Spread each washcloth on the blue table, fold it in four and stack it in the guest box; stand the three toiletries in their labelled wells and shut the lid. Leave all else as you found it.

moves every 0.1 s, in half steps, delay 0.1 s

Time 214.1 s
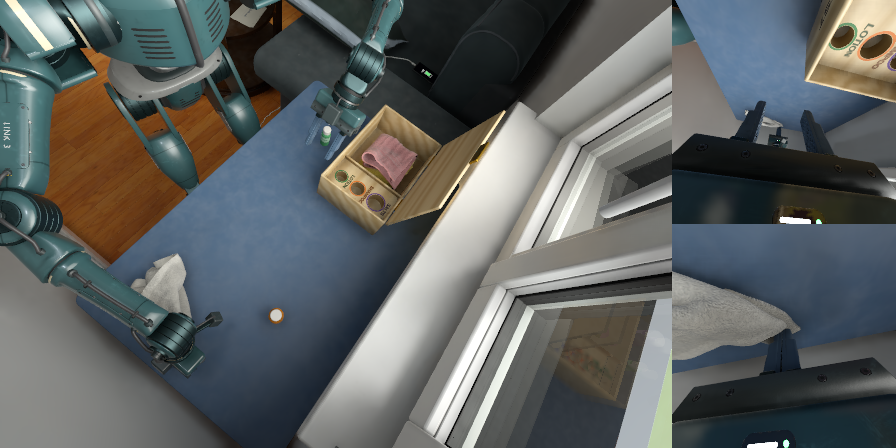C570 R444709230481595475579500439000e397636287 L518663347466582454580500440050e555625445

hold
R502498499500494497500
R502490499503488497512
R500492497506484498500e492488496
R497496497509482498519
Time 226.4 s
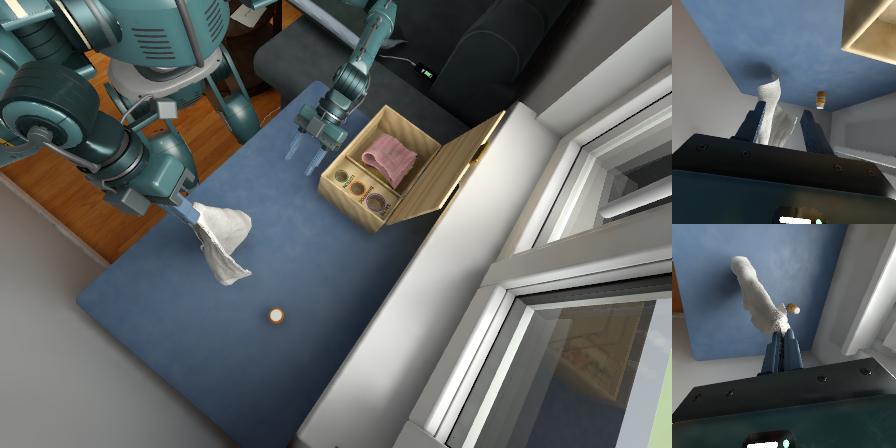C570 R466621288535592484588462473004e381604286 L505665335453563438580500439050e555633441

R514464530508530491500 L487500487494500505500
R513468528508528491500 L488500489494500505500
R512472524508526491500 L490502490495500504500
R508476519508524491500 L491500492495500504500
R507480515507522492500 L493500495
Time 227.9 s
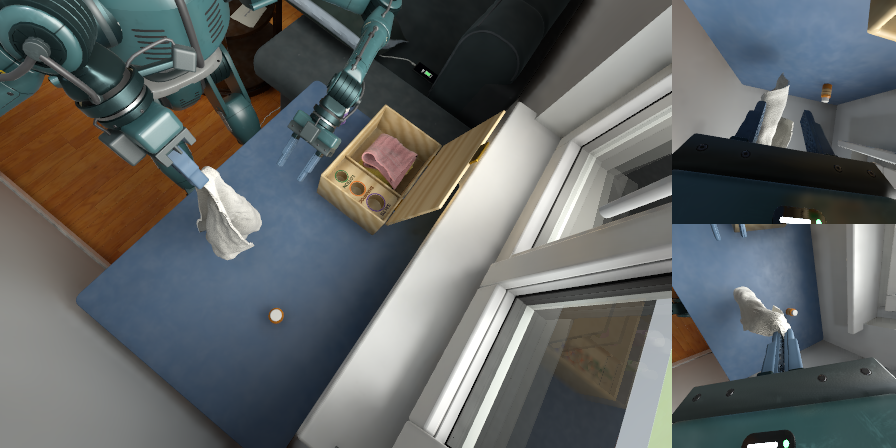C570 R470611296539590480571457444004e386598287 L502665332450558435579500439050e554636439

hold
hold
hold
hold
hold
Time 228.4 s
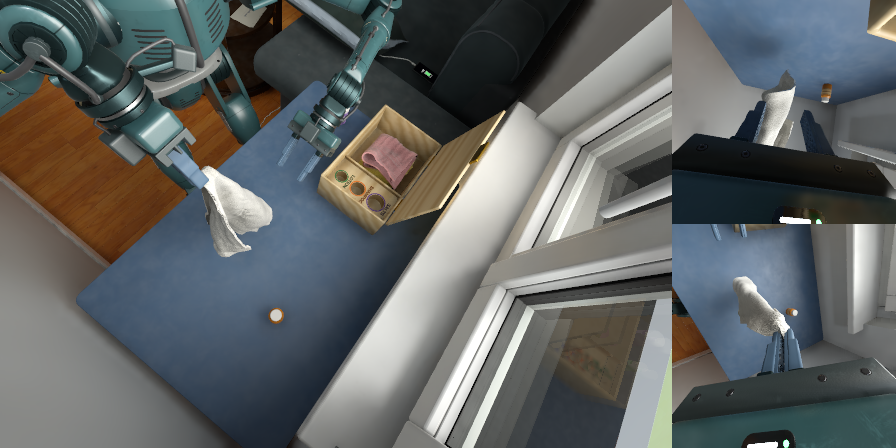C570 R470611296539590480571457444004e386598287 L502665332450558435579500439050e554636439

hold
hold
hold
hold
hold
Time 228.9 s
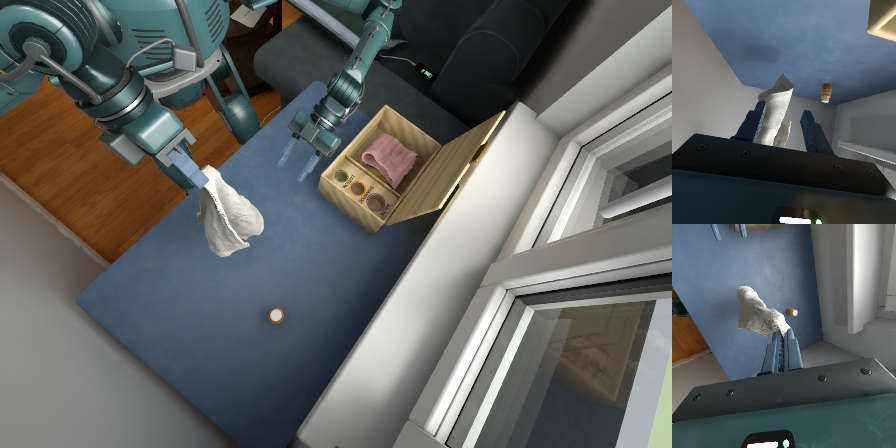C570 R470611296539590480571457444004e386598287 L502665332450558435579500439050e554636439

hold
hold
hold
hold
hold
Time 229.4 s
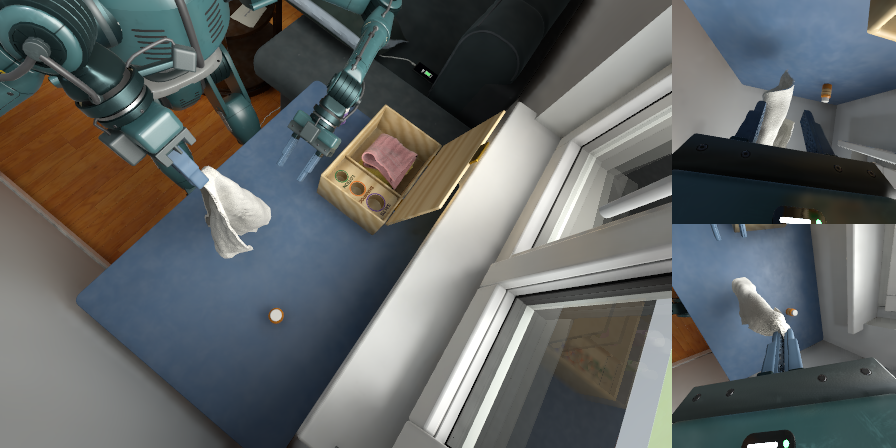C570 R470611296539590480571457444004e386598287 L502665332450558435579500439050e554636439

hold
hold
hold
hold
hold
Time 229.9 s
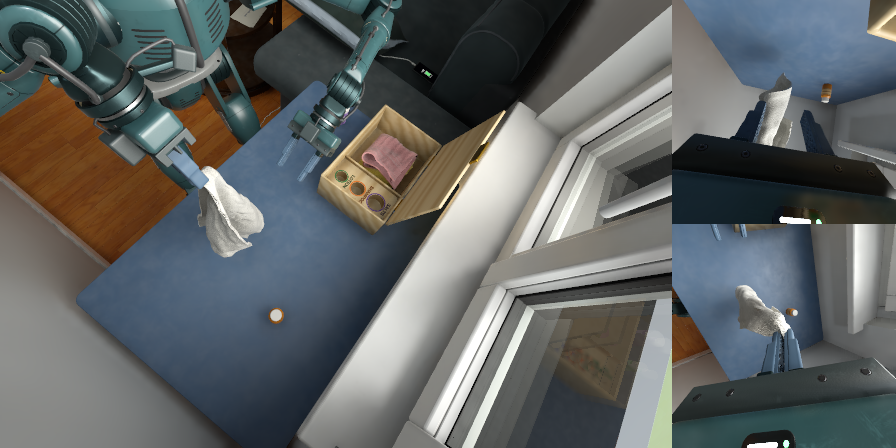C570 R470611296539590480571457444004e386598287 L502665332450558435579500439050e554636439

hold
hold
hold
hold
hold
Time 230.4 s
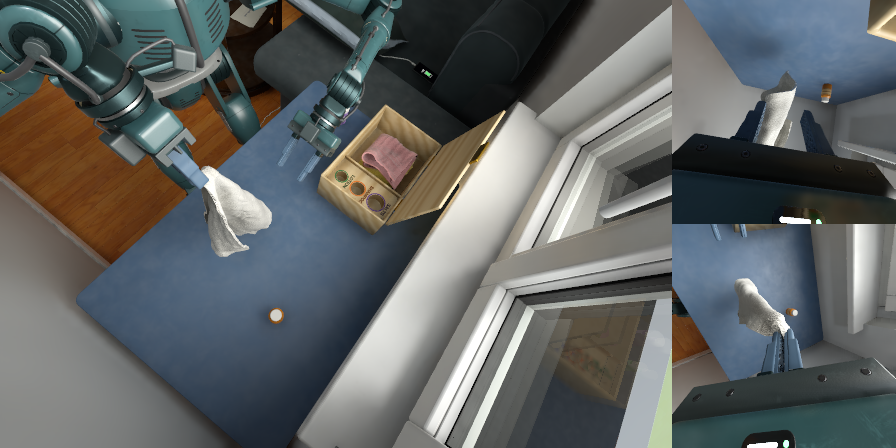C570 R470611296539590480571457444004e386598287 L502665332450558435579500439050e554636439

hold
hold
hold
hold
hold
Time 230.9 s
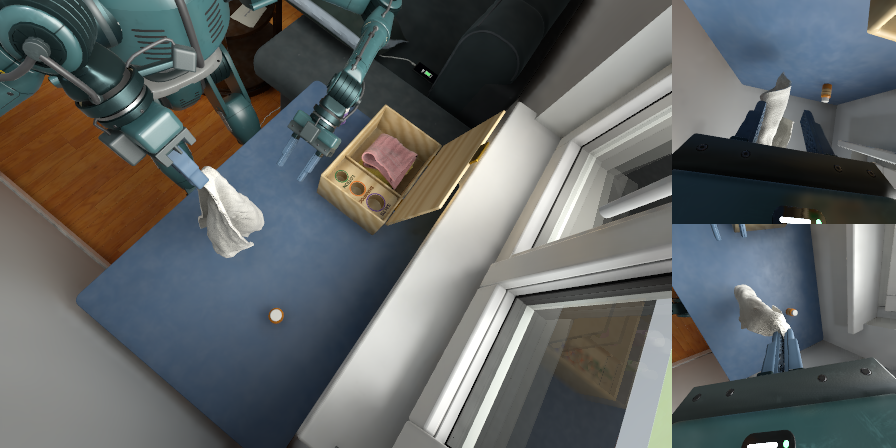C570 R470611296539590480571457444004e386598287 L502665332450558435579500439050e554636439

hold
hold
hold
hold
hold
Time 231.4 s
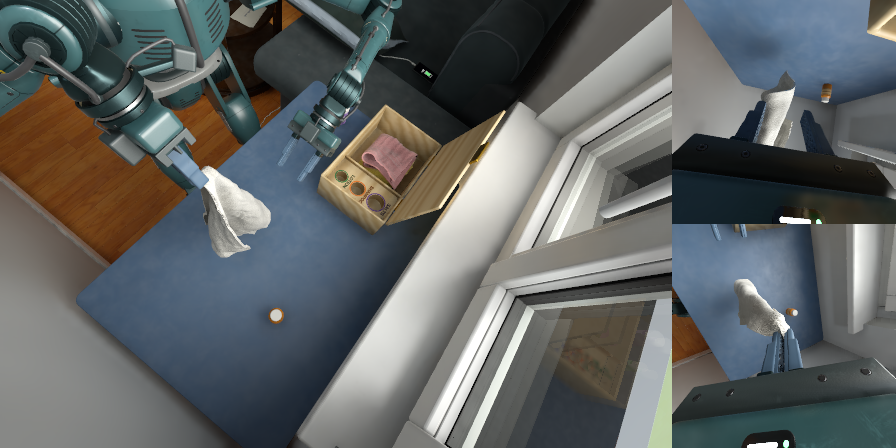C570 R470611296539590480571457444004e386598287 L502665332450558435579500439050e554636439

hold
hold
hold
hold
hold
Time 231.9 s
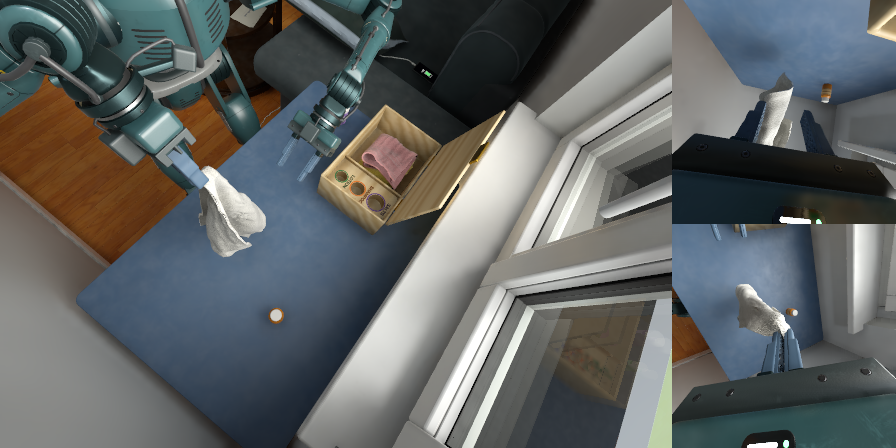C570 R470611296539590480571457444004e386598287 L502665332450558435579500439050e554636439

hold
hold
hold
hold
hold
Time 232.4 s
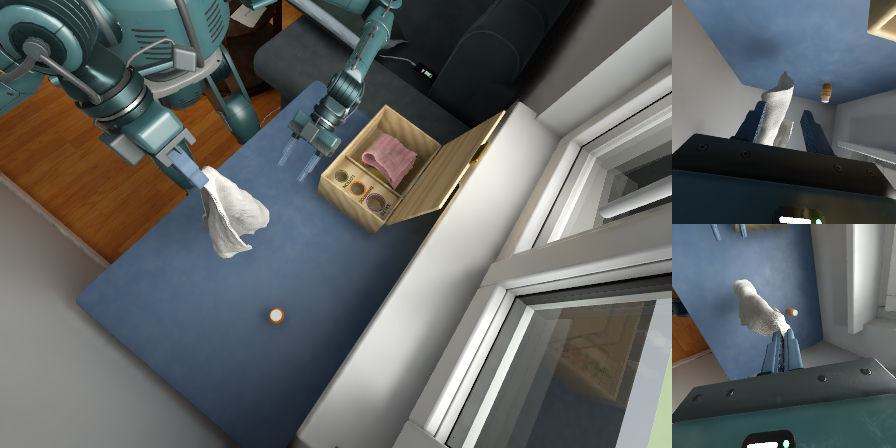C570 R470611296539590480571457444004e386598287 L502665332450558435579500439050e554636439

hold
hold
hold
hold
hold
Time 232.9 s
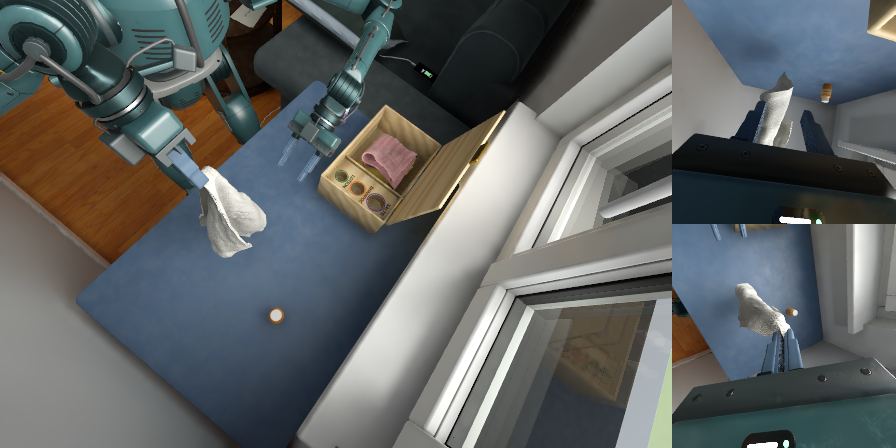C570 R470611296539590480571457444004e386598287 L502665332450558435579500439050e554636439

hold
hold
hold
hold
hold
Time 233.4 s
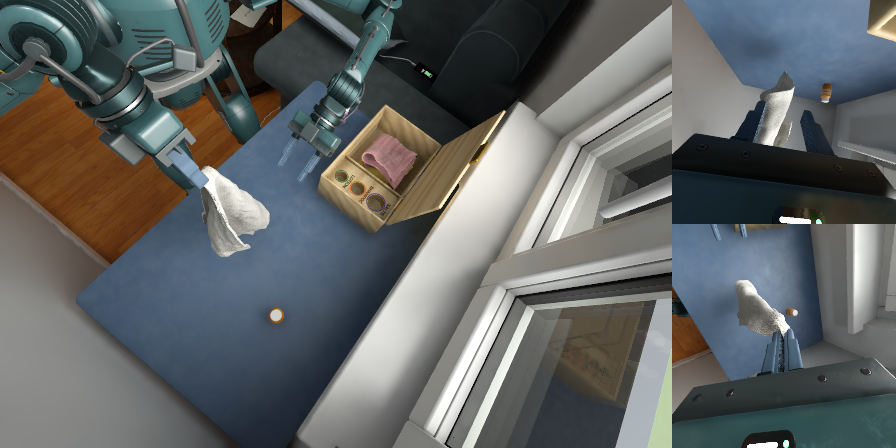C570 R470611296539590480571457444004e386598287 L502665332450558435579500439050e554636439

hold
hold
hold
hold
hold
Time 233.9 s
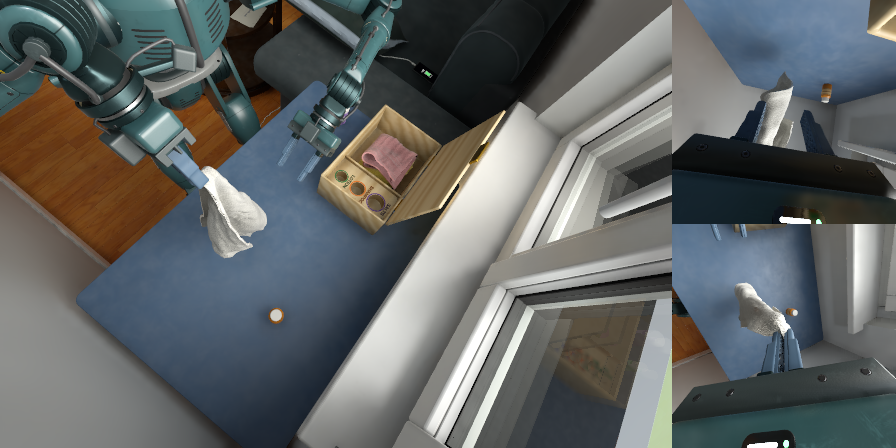C570 R470611296539590480571457444004e386598287 L502665332450558435579500439050e554636439

hold
hold
hold
hold
hold
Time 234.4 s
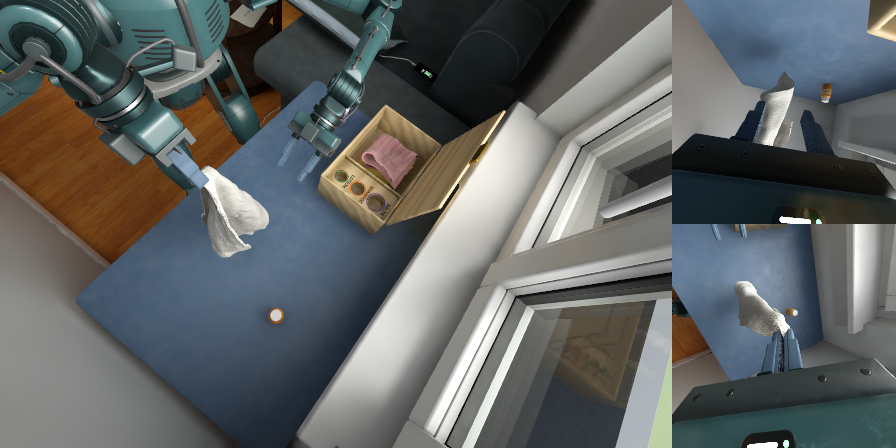C570 R470611296539590480571457444004e386598287 L502665332450558435579500439050e554636439

hold
hold
hold
hold
R500500500496492501500 L499500496497500503500
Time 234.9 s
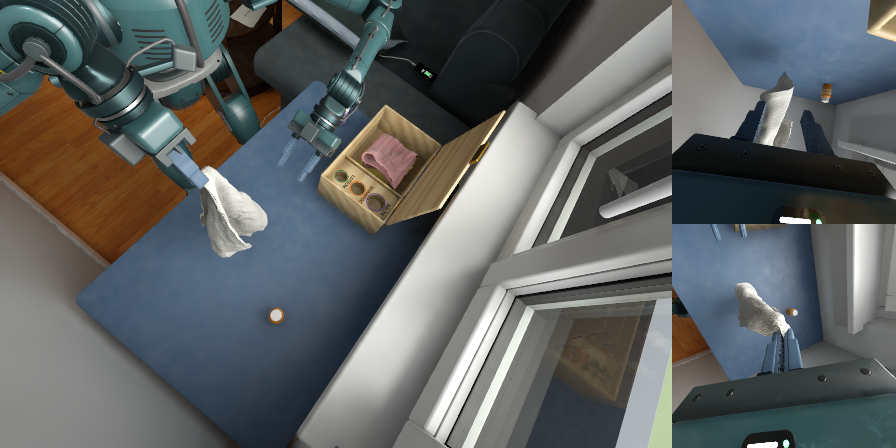C570 R470611296539590480571457444004e386598287 L502665332450558435579500439050e554636439

R500500500493482503500 L498498491495500504500
R500500500489478506500 L497496487495500504500
R500500500489476506500 L499496486495500504500
R500500500489474506500 L497496484494500505500
R500500500488472507500 L495494481494500505500
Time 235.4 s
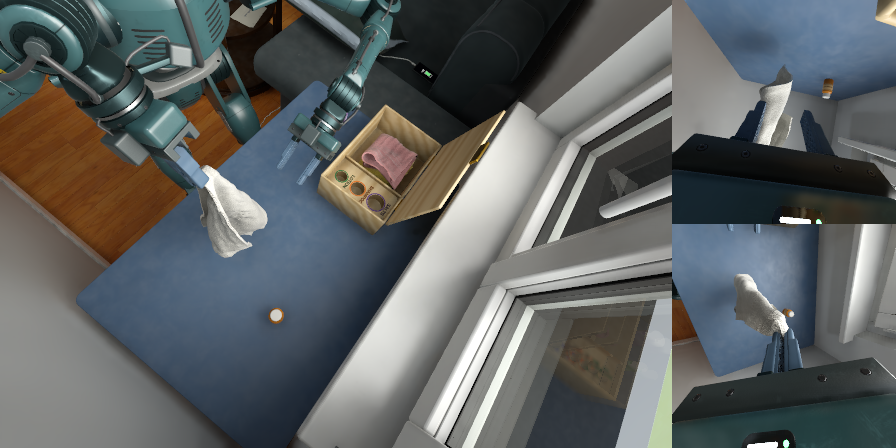C570 R470611296539590480582456463004e386598287 L501664329448552432579500439050e554638437

R500500500487470506500 L496494480494500505500
R500500500487470506500 L498494478491500505500
R500500500487470506500 L496494480491500505500
R500498500486470508500 L496494480494500505500
R500500500486470508500 L496494480494500505500
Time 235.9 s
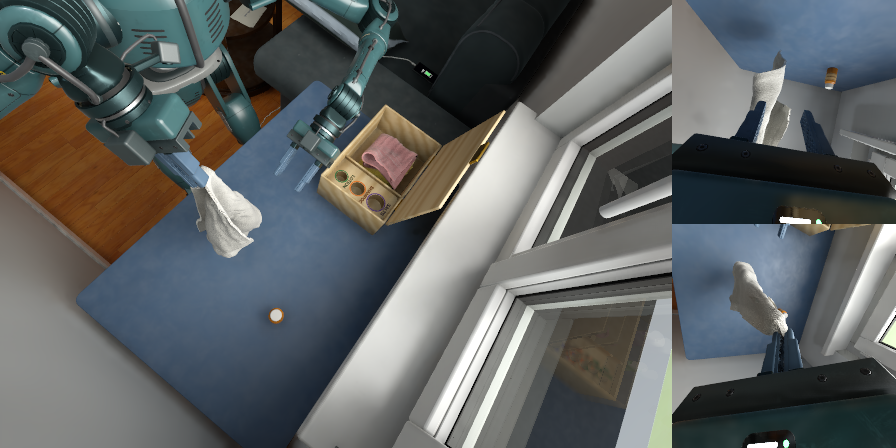C570 R470611296539590480591459493004e386599287 L500663323446545429579500439050e553641434

R500500500487470506500 L496494480494500505500
R500500500488472504500 L498494481494498505500
R500500500489474506500 L497494484494500505500
R500500500489478506500e498494501 L498496488494500505500
R500500500491480505500 L500498490495500504500
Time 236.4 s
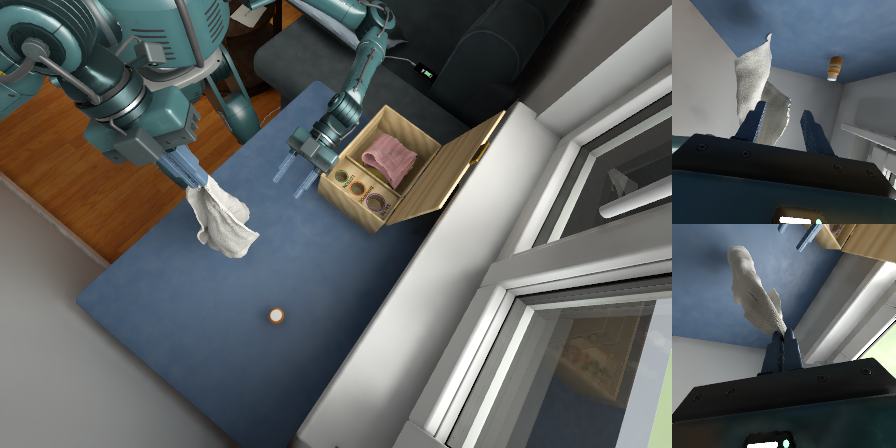C570 R470611296539590480591465520003e386599286 L499661318444539427580500439050e551644431

R498498501494488502500
hold
R500500500
hold
hold
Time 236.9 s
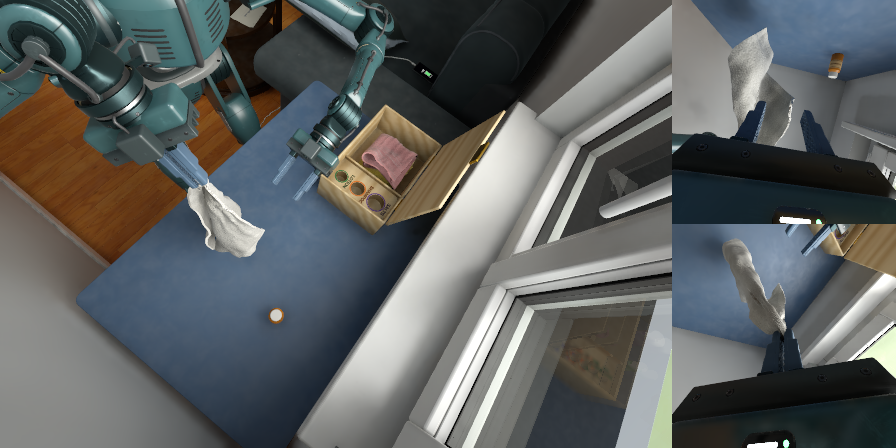C570 R470611296539590480591466525003e386598287 L499661318444538426580500439050e551644431

hold
hold
hold
hold
hold
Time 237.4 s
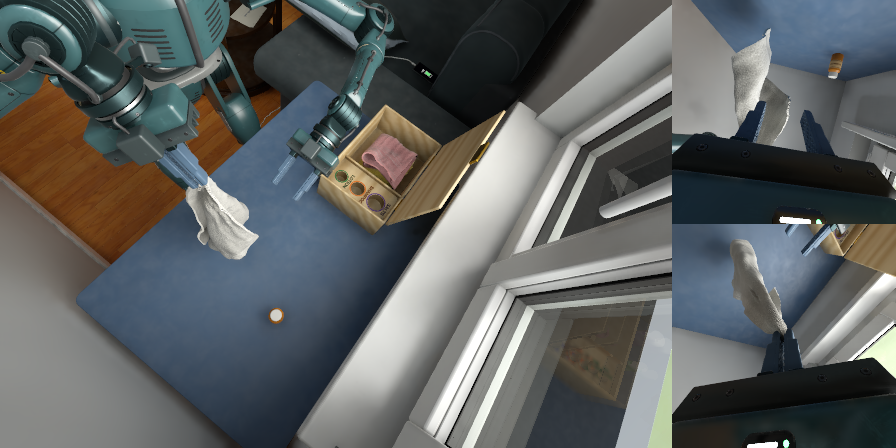C570 R470611296539590480591466525003e386599287 L499661318444538426580500439050e551644431

hold
hold
hold
hold
hold
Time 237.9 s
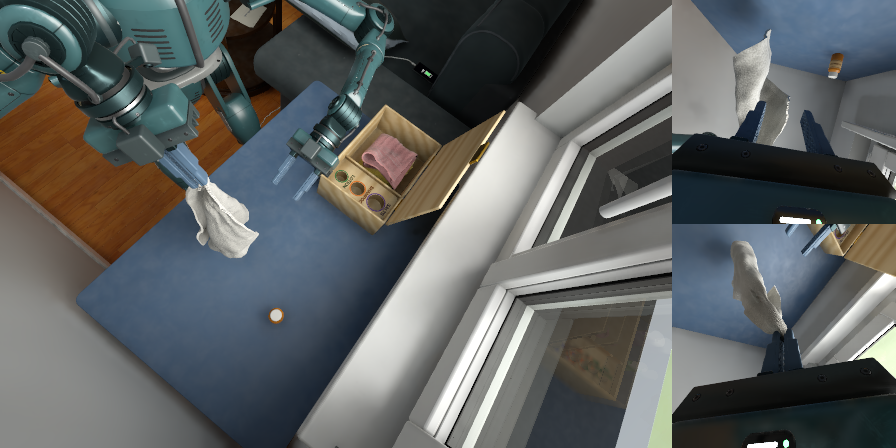C570 R470611296539590480591466525003e386599287 L499661318444538426580500439050e551644431

hold
hold
hold
hold
hold
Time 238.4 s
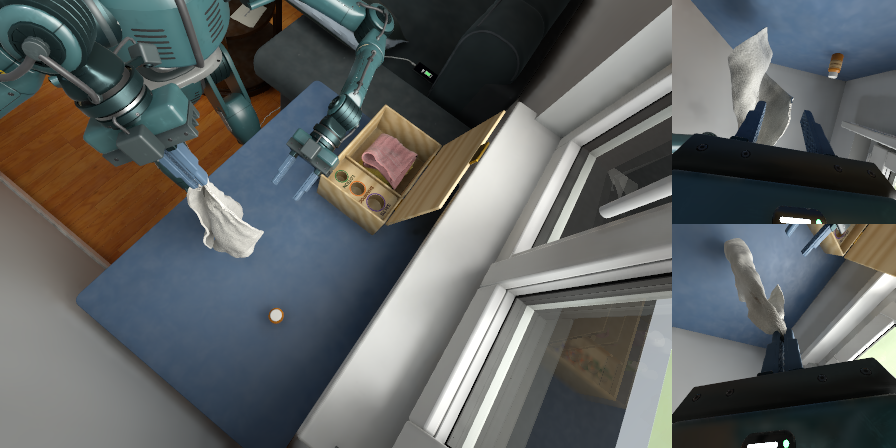C570 R470611296539590480591466525003e386599287 L499661318444538426580500439050e551644431

hold
hold
hold
hold
hold
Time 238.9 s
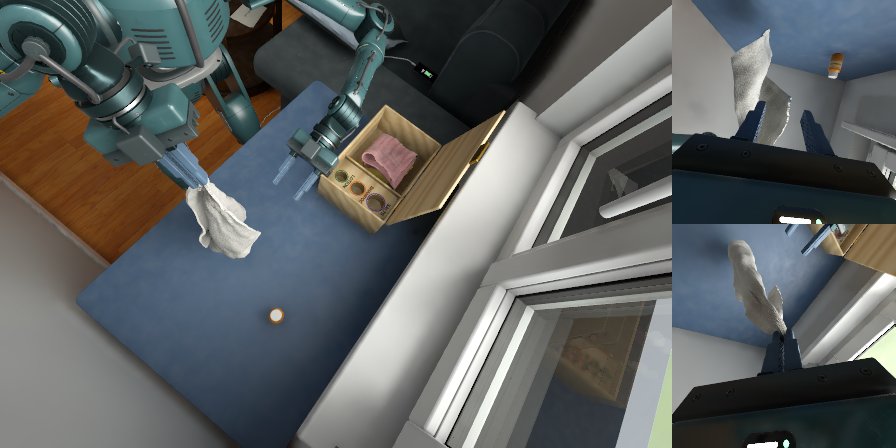C570 R470611296539590480591466525003e386599287 L499661318444538426580500439050e551644431

hold
hold
hold
hold
hold
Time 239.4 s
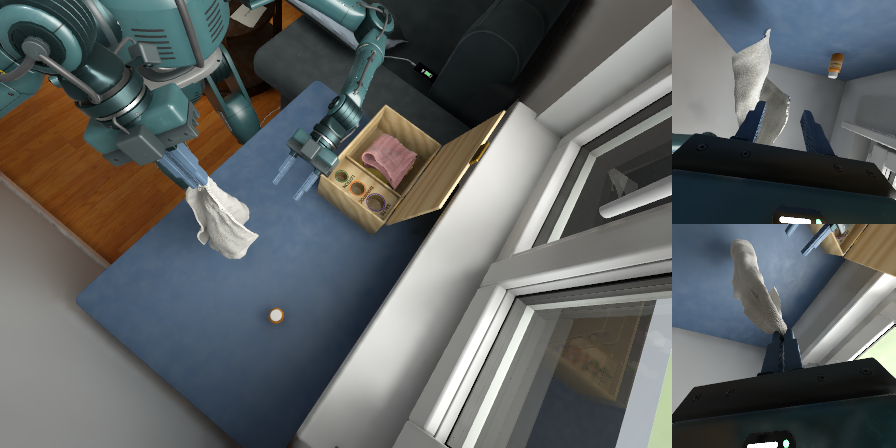C570 R470611296539590480591466525003e386599287 L499661318444538426580500439050e551644431

hold
hold
hold
hold
hold
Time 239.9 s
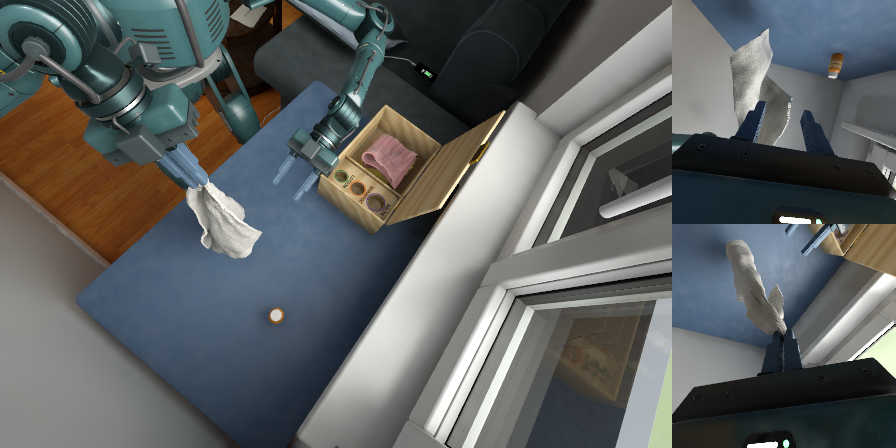C570 R470611296539590480591466525003e386599287 L499661318444538426580500439050e551644431

hold
L495500484500500500497
L490500465500500500496e497498461
L484502449e493498444
L482502440e489500439
